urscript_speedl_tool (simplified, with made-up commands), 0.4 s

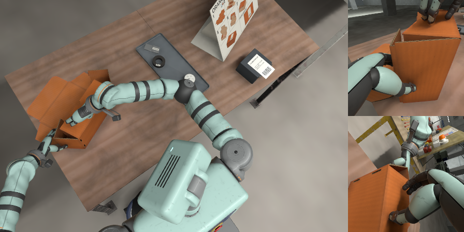R -231 1008 343, -23 96 19, -84 -9 -54, 48, tips 13 9 105, 18 70 105, 4 69 106. L -303 1104 270, 63 76 17, 27 0 -96, 63, tips 13 -32 105, 20 -109 93, 3 -106 101. Base. Camera 1179, 11 93 34, 99 -12 0

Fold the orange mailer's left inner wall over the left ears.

right: speedl(in_tool([0.000, 0.000, 0.000, 0.00, 0.00, 0.00]), a=5)
right: rq_move(149)
right: set_thumb([0.000, 0.000, 0.000])
right: set_index([0.000, 0.000, 0.000])
right: set_middle([0.000, 0.000, 0.000])
left: speedl(in_tool([0.034, -0.042, 0.032, -0.34, 0.29, 0.34]), a=5)
left: rq_move(67)
left: set_thumb([-0.002, -0.005, -0.005])
left: set_index([-0.001, 0.013, 0.011])
left: set_middle([0.000, 0.000, 0.000])
set_base([0.000, 0.000, 0.000])
